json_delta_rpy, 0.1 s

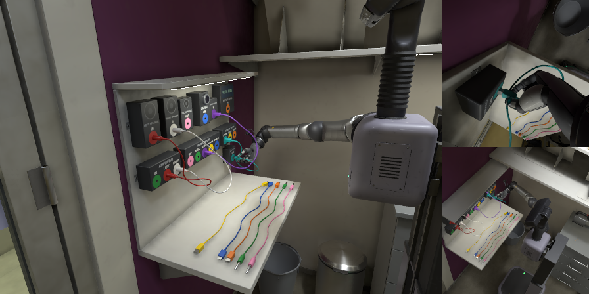R 600 -352 101, 50 87 -3, -3 -1 -100, 2, tips 12 29 104, 13 49 105, 6 38 53, -8 36 47. Base. Camera 146 765 534, 42 -86 -30, -90 -43 -4

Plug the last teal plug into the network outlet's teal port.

{"arm": {"position": {"x": 1.0, "y": 0.2, "z": -0.5}, "rotation": {"roll": -1.5, "pitch": 0.6, "yaw": 0.0}, "grip": 0.00, "thumb": {"thumb_x": 0.9, "thumb_y": 0.5, "thumb_z": -1.1}}}
